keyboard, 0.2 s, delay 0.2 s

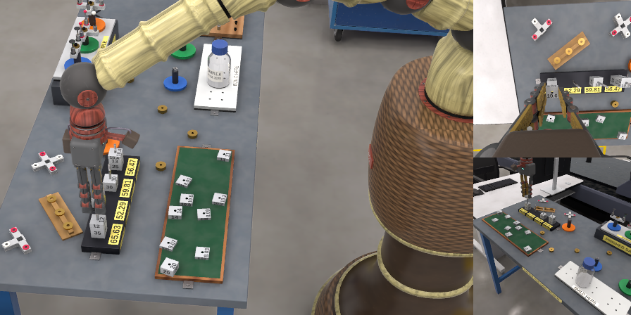R -233 1111 1118, 0 100 0, 6 0 100, 27. Camera 1231, 3 66 75, 100 -4 0

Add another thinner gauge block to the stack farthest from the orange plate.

> f4 x9
